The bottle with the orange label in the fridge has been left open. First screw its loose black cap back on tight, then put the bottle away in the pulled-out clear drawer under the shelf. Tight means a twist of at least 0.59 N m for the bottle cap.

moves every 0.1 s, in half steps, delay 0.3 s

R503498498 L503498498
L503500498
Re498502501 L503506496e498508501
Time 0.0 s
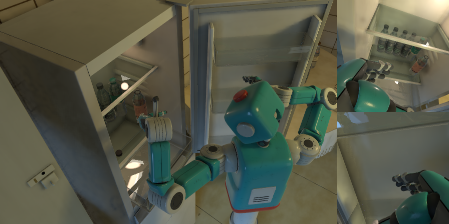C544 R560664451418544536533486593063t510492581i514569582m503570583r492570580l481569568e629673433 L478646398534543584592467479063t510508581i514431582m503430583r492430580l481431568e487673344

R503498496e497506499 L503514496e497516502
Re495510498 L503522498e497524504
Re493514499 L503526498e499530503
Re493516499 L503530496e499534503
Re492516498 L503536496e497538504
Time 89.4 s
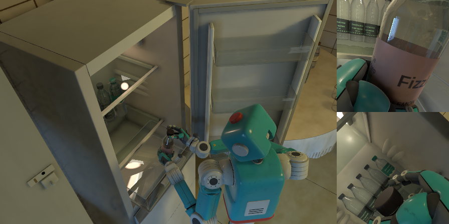C544 R486721446404472492490505599046t510503582i516559583m504559582r494526544l486525540e572729432 L482752447526536590590525464047t511497582i512438583m502443584r491441581l481441572e517761366

R507498501504488503500r500501501 L503496498481556506500
R509498500504488503500 L504494500485544506500
L506492499495524503500l501499500
R505496497
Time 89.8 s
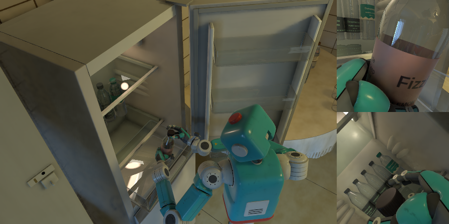C544 R486721446406472483482502598047t510502582i516559583m504559582r493526543l486526539e574729434 L482753446557547567567521429047t510497582i512438583m502443584r491441581l481441572e492747358

Lt502454484i502516501l500501501
Lr501510500l500504501
R502498495502500499500
R502498495505502493500
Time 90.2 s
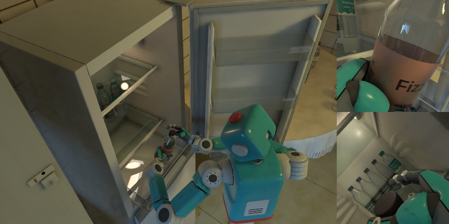C544 R487721447406471479478501598047t510502582i516559583m504559582r493527543l486526539e576729434 L482752446566550556555518418047t508497582i512438583m502442584r491440581l482438571e486742361

R503496494508502486500 Lt504454484l500502501
R504496491510502481500r500500502
R504496491512502480500
R502498492511502482500 Lt505454484r501510500l500505501
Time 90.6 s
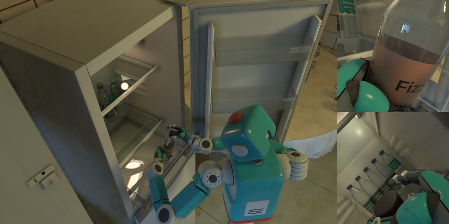C544 R487721446405476479479500598047t510502582i516559583m504559582r493527543l486526539e576728435 L482752446566550556555518418047t507497582i513439583m502442584r491440581l481439571e486742361

R501498493507502487500
hold
Rr500499500 Lt506454484r500509500l499501501
R504498495
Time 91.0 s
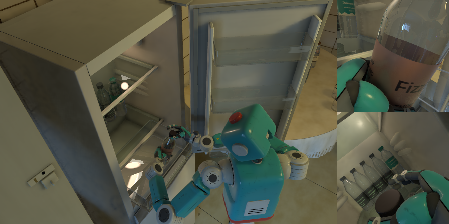C544 R487721445403490479479495598047t510502582i516559583m504559582r493527544l486526539e576722437 L482752446566550556555519418047t507497582i513439583m503442584r492440581l481439571e486742361

hold
Rr500500499 Ll500504501
R504498495t500504500i500495500m500495500
R504498491
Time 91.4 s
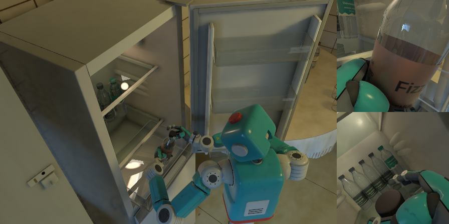C544 R487721445402492479480495598047t510502582i516559583m504559582r493526544l486526539e576721437 L482752446566550556555519418047t507497582i513439583m503442584r492440581l481438571e486743361

R505498488t500504500i500495500m500495500
Rt500504500i500495500m500495500 Lt507454483m500517495l500502501
Rt500504500i500495500m500495500
Rt500504500i500495500m500495500
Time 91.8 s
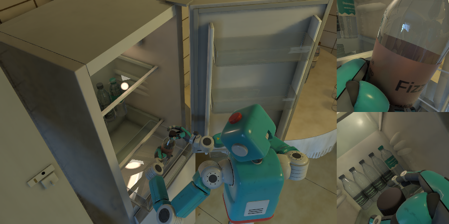C544 R487721444403492479480495598040t510505582i516555583m504555582r493527543l486526539e576721438 L482752446566550556555519418047t508497582i513439583m503442584r492440581l481439571e486743361

Rt500504500i500495500m500495500 Ll500505501
Rt500504500i500495500m500495500
Rt500505500i500495500m500495500 L503498496498500501500l500503501
Rt500505500i499500500m500501500 Ll501500500
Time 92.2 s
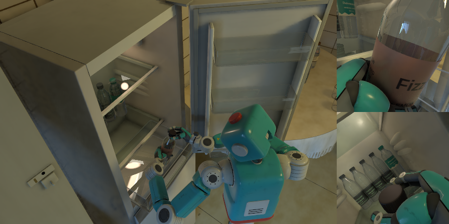C544 R487721444402492479480495598029t510510582i516549583m504549582r493527543l486526539e577721438 L482752446566550556555519418047t510497582i513439583m503442584r491440581l481439571e486742361

Rt500505500
Rt500505500i500501500 L503496498l500503501
hold
Rt501515495i499491498m499491497
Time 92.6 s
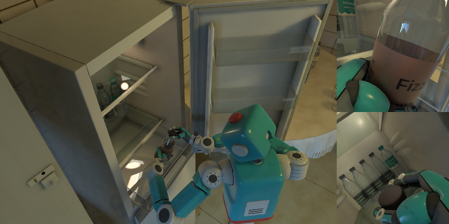C544 R487721444402492479480495598022t510515582i516546583m504547583r493526543l486526539e576721438 L482753446566550556555519418046t510497582i513439583m503442584r491440581l482439571e486742361

Rt503530484i498482493m499483493r500500498l500500498
Rt506538471i497475488m499478488
Rt506536472i497478489m500483491r500500498l501500498
Rt505536472i497479491m500486493r500501499
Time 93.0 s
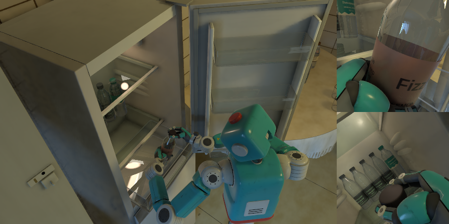C544 R487721444402492479480495598017t511519582i515546583m504546582r493527543l486526539e577721438 L482752446566550556555518418047t510497582i513439583m503442584r491440581l481439572e486742361

Ri497481491r500500499l501500498
hold
hold
R503498496498502501500 L502498499503486501500
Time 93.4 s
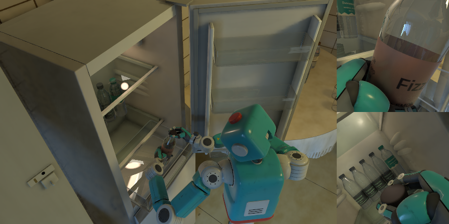C544 R487721444402492479480495598010t512521581i516542581m502540581r493530539l486526537e577721438 L482752446566551555554519418047t509497582i513439583m502442584r491440581l481439571e486742361

R503498496498506501500 L502498499508472502500
R504498495497506502500 L505498497510466501500
R504496495497506502500 L504498495510466501500
R503496496496508500500t505536473i497480491r500499499l500500499 L503498496512466500500
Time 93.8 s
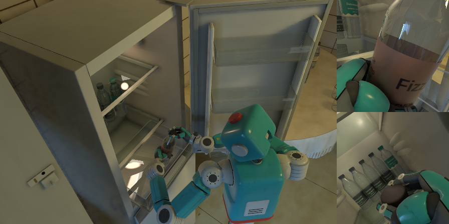C544 R487721444402492480481495598010t511521581i516542581m502540581r493530539l486526535e576721438 L482752446562550560560520422047t509497582i514439583m502442584r491440581l481439571e486742360

R503498496496510500500 L503498498512464500500
R503498496497508502500i497480490r500499499 L504498500510464501500
R503498496497508502500 L504498500510464501500
R501498497497508502500 L503498498512464500500
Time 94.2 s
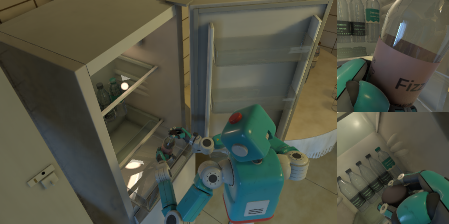C544 R487721444401492485485496599009t510522581i516542582m502539581r493531541l486526535e576720437 L482752446546545577576526440046t509497582i514439583m502442584r491440581l481439571e493747357

R501498497497510502500 L503498498512466500500
L503498498507476501500
hold
hold
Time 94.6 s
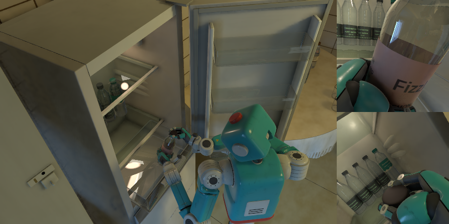C544 R487721444401492489489497599008t510522580i515541581m502537581r493532541l486526534e575720437 L481752447525538589588530462046t507496582i514438583m502442584r491440581l481438571e510759362

hold
Rt502521491i499491497m501494497r500499500 Lt508455484i499515501r500508500l500505502
Rt500501500i500499500m500499500r500500501
Rt500498500i500501500m500502500r500500501
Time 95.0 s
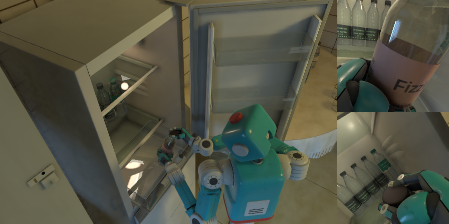C544 R487721444401493491491498600007t510522580i515540581m502537581r493532541l486526534e574720437 L481752447520537591590531468046t507496582i514438583m502442584r491440581l481438571e517761365

Rt500497500i500502500m499504500r500501500
Rt500491500i500509501m499512500r500499500l500500501
Rt501483501i500518501m500520500r501497502
Rt501487501i499520500m502518500r501497501l500500503
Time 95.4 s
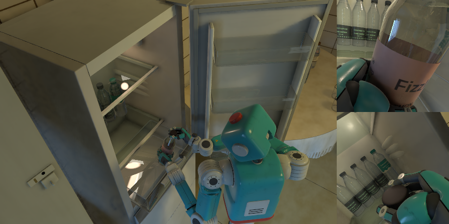C544 R487721444401492491491498600013t509519581i516543582m502539582r493532541l486526534e574721436 L481752447519536591590531469047t509497582i513438583m502442584r491440581l481439571e517761365

Ri499509499m503508500r501497502
Rt500499500i500498500r500498501 Lt504455484i501516501m501516496l502502501
Rr500498501l500500501
Rr500499500l500500501
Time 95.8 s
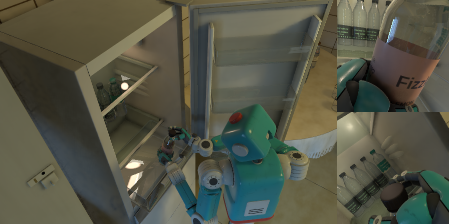C544 R487721444401492492492498600047t510504582i515563583m502559582r493529542l486526537e574721436 L481752447518536591590531470046t511496582i512438583m502443584r491441581l480440572e518761366

Rl500500501 Lt503455484l501504501
Rl500500501
hold
hold
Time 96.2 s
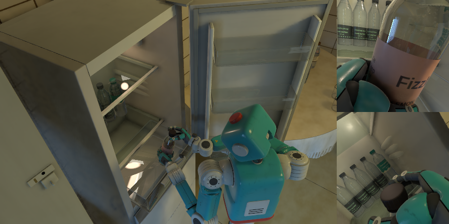C544 R487721444401492492492498600045t510504582i516559583m504559582r494527544l486526538e574721436 L481752447518536591590531470046t511496582i512439583m502443584r491441581l481440572e518762366

R503498498500496500500t500498500i500501500m501501500 L503496496491528500500e421470469
R503498498500494500500e504508500 L501496497484552500500t502455484r501507499l501502501
R502498495503494501500t500499500m500501500e502508499 L500496496483552498500
L500496496486540499500
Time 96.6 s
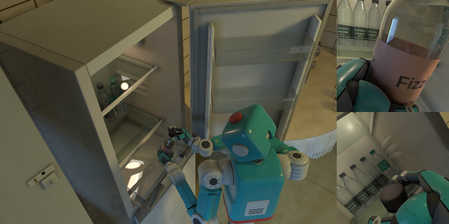C544 R487721444401491492492499600045t510504582i516559583m504559582r494527543l486526539e574721436 L481752447520537591589531467046t511497582i512439584m502443584r491441582l481441572e518762366

R506498499501496502500 L505496497489534501500t502455484r501509499e408410496
R507498501500496500500 L506496499489532501500e427422509
R506496499502496499500 L504498500484542500500
R503496496503494501500r500499501 L503496498480556497500
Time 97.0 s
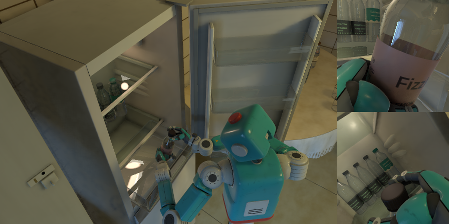C544 R486721444401491488488497599047t510502582i516559583m504560582r494527543l486526539e575722436 L481753446550546573572524435046t510497582i512439584m502443584r491441581l481440572e492745357

R502498495503492501500 L505492497482566496500
R503500496503492501500 L505492497483568498500
R503498496 L504492495488546500500
L504492495494518501500
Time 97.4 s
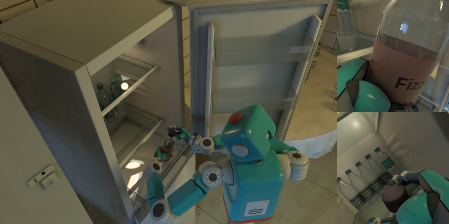C544 R487721444402492484484497599047t510502582i516559583m504560582r494526543l486526539e576722437 L482753446571553545545514412046t510497582i512438583m502443584r491441581l481440572e481736361

Rr499501500 L504496495498504501500
hold
hold
R503498498
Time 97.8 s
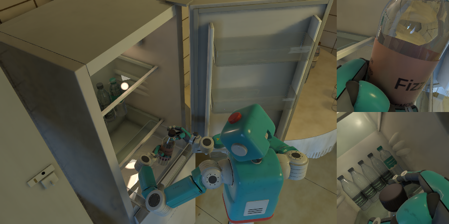C544 R487721444402492481481496598047t510502582i516559583m504560582r494526544l486526539e576722437 L483753445581555521520507402046t510497582i512439583m503443584r491441581l481440572e477734370

hold
L505496497t501455484i501515501l502504501
hold
hold
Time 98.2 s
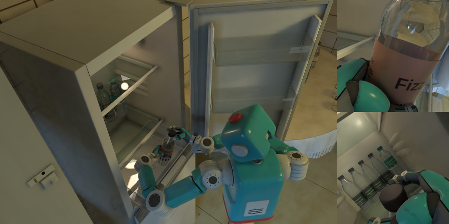C544 R487721444402492481481496598047t510502582i516559583m504560582r493527543l486526539e576722437 L482753445581555521520507402046t510497582i512439583m503443584r491441581l481440572e477735370

Rr501500501 Lt503455484l501503501
hold
hold
Rt500505500i500496500m500495500
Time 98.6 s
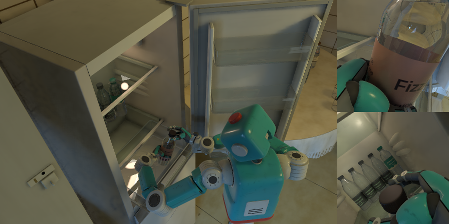C544 R487721444402492481481496598047t510502582i516559583m504560582r493527543l486526539e576722437 L483753445581555521520507402046t508497582i513439583m503443584r491440581l482440572e477735370

R503498496
Ri500496500
Rt500510500i500496500m500496500r500500499
Rt501522496i499490499m500490498r500500498l500500499
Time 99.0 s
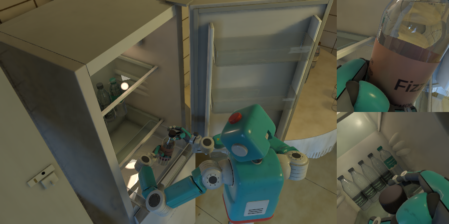C544 R487721444402492481481496598043t510505582i516557583m504557582r494526544l486526539e576722437 L483753445581554521520507402046t508497582i513439583m503443584r491440581l481439571e477735370

Rt504535486i498482496m500482494l500500498
R503498496t506538476i498476492m499478491r500500498
Ri499482493r500500498l501500498
Rt505536473i498482492m501484493r500500499 Lt504454484l500504501
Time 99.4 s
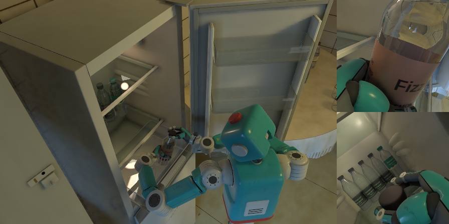C544 R487721444402492481481495598020t510519581i515549582m504549581r494527542l486526538e576722437 L483753445581554521520507402046t509497582i513438583m503443584r492440581l481439571e477735370

Ri497484493r500501499l500500498
hold
Rt504535474i500485494r500500499 Lt505454484r500510500l500502501
hold
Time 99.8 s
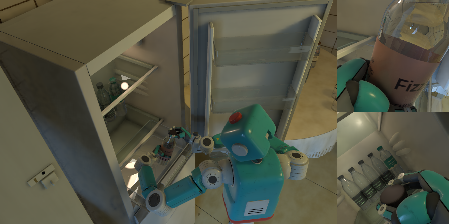C544 R487721444402492481481495598011t511521581i515542581m504541580r494529538l486526536e576722437 L483753445581555520520507402047t508497582i513438583m503443584r491440581l481439571e477734370

L505498497503494501500
L505498497508480502500r501509500l500505501
Ri496487495l500501499 L505498497511468503500
L505498497513464502500
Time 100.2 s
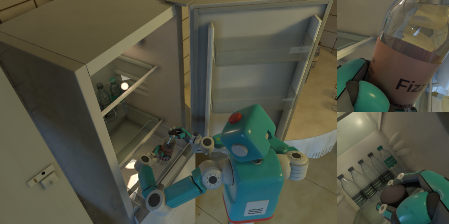C544 R487721444402493481481495598011t512521581i517541581m506541582r493530538l486526535e577721437 L483752445581555521520507402047t508497582i513438583m502443584r491440581l481438571e477734370

L505498497513462502500l500501501
Rm497486490r500499499 L503498498513460502500
L503498498513460502500e510494474
Ri499485494r500499499l500501500 L502498499513460502500t506454484r500507499l501504501
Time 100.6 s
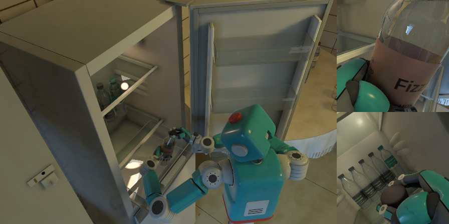C544 R487721444402493480481495598011t511520581i515542581m506541582r493531539l486527534e577721438 L483753445574553541540514409047t508497582i513438583m503443584r491441581l481440571e480737365

Rt506535473i499484493m501488492 L503498498513466502500
L505496497510482501500
L505496497r500509500l500502501
Rt506534475r500499500
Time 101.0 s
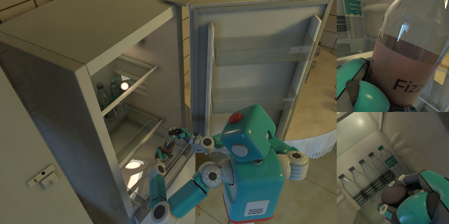C544 R487721444402493480480494598010t510521580i514542582m502539581r493531540l486527534e577721437 L482753446560550563562520424046t508497582i513438583m503443584r491440581l481439571e482735358

hold
L500496496504492503500l501504501
R503500496496504500500t506535473i502483492 L500496496506482503500
R503500496496508500500 L497496495509474504500
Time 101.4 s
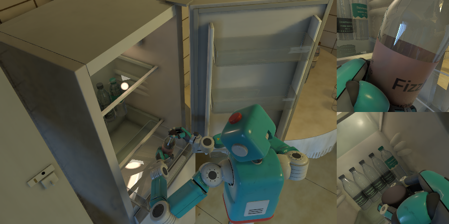C544 R487721444402492480480494598010t510521580i511543581m500539581r493532540l486528534e577722437 L483753446558548566565522427046t508496582i513438583m502443584r491441581l481439571e481733357

R503500496494510501500t505535475i501484493 L498496497511470503500l500501501
R503498496494510501500 L501496497513466502500
R503498496496510500500i499486494 L503496498513464502500r501508500l500503501
R501498497496508500500 L504498500512464500500t507455484l501505501
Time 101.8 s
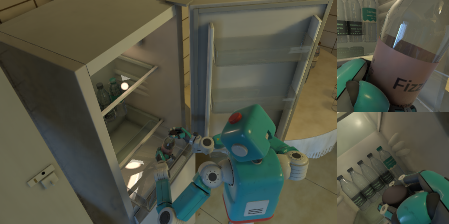C544 R487721444402493482482495598009t510521580i514542581m501538581r493532541l486528534e576721437 L482752446551546573572525435046t508496582i513438583m502443584r490441581l481440572e487741356

R501498497495508503500 L504498500512464500500
R503498496495510503500 L503496498513464502500
L503496498508474502500
R503500496497506502500 L503496498504486500500
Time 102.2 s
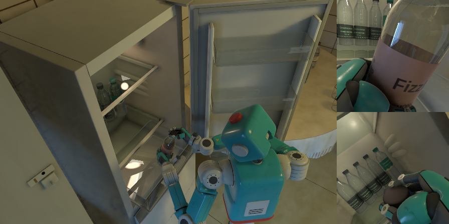C544 R487721444401493487488498599007t509522580i515541581m500538581r493532541l486528534e575721437 L481752447529539587586530458046t508496582i513438583m502443584r491440581l481439571e505756360

hold
hold
Rt506534476m503489491
R503498496
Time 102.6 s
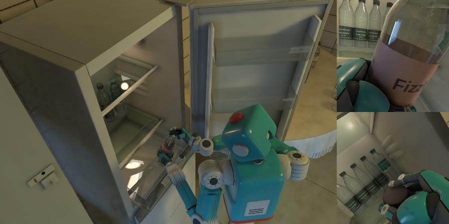C544 R487721444401492491491499600008t509522580i515541581m501537581r493532542l486528534e574721436 L481752447517535592590532471046t508496582i513438584m502443584r491441581l481439571e518761365

hold
hold
hold
hold
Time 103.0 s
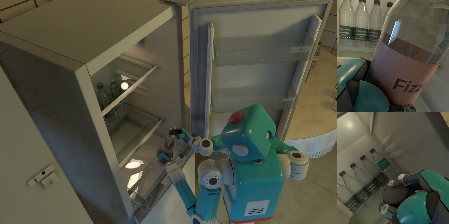C544 R487721444401493491491499600008t509522580i515541581m502538581r493532542l486528534e574721436 L481752447517535592590532471046t508496582i513438584m502443584r491440581l481439571e518761365

hold
hold
Lt509455484m500516495l500505501
hold
